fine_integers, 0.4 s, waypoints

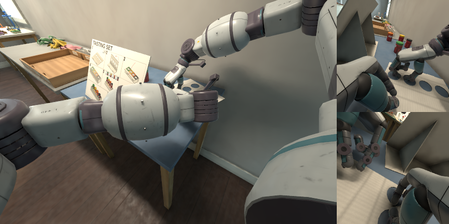R 690 -463 0, 2 0 -100, 17 98 1, 1, tips 24 42 134, 29 70 136, 9 56 78. L 559 -423 48, 26 -67 -70, -93 -36 0, 0, tips 21 -46 153, 25 -70 155, 8 -54 93. Base. Head -40 42. Camera 243 -54 409, 57 -48 -67, -64 -77 0
69005,-46308,-30,2725,31146,62,62,2426,4231,13379,2888,7037,13575,865,5629,7841,55933,-42332,4770,21073,-14404,8885,0,2141,-4604,15345,2451,-7037,15536,825,-5435,9299,0,0,0,-6992,7345

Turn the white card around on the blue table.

69921,-46714,-125,-1395,31303,-22,0,2820,6228,12279,3053,5255,12455,866,5639,7844,55961,-42327,4750,21077,-14412,8886,0,2154,-4599,15349,2460,-7096,15515,827,-5436,9309,1,12,-1,-6989,7344
